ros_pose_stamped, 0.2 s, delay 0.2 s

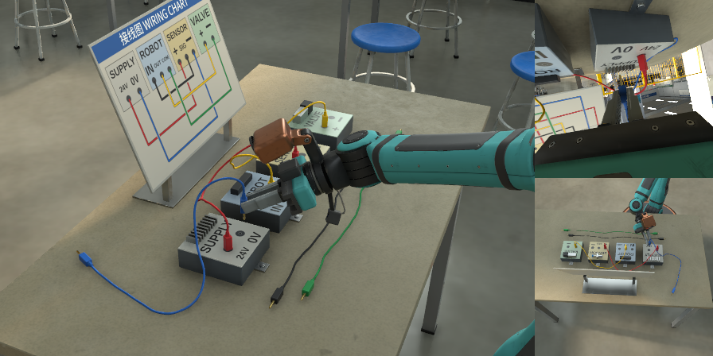R 531 -42 114, 80 43 -41, -47 88 0, 12. Camera 40 865 835, 38 -75 -54, -89 -45 1
pose: {position: {x: 0.5314, y: -0.0421, z: 0.1145}, orientation: {x: -0.202, y: 0.816, z: 0.131, w: 0.525}}
gripper: {position: 0.0118}

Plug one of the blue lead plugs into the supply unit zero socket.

pose: {position: {x: 0.5381, y: -0.0387, z: 0.0900}, orientation: {x: -0.202, y: 0.814, z: 0.129, w: 0.528}}
gripper: {position: 0.0000}
